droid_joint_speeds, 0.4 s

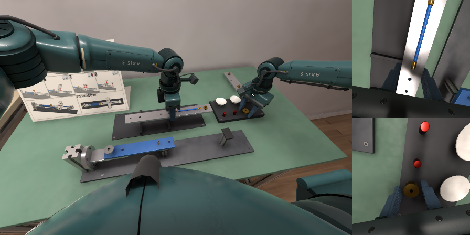R joints 98 64 -118 92 -87 68 -87, 463 -395 33, 0 0 -100, 92 39 1, 40. L joints 101 0 -113 78 -74 70 -17, 460 -56 86, 0 0 -100, -100 -1 0, 40. Torso joints 422. Base. Head -10 50. Camera 105 -13 485, 63 -11 -77, -17 -98 0

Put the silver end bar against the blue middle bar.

[-0.01, 0.00, 0.00, 0.00, 0.00, 0.00, 0.00, 0.63, 0.22, -0.28, 0.21, 0.29, 0.09, 0.08, 0.56, 1.00, 0.000, 0.000, 0.000, 0.000, 0.00, 0.00]
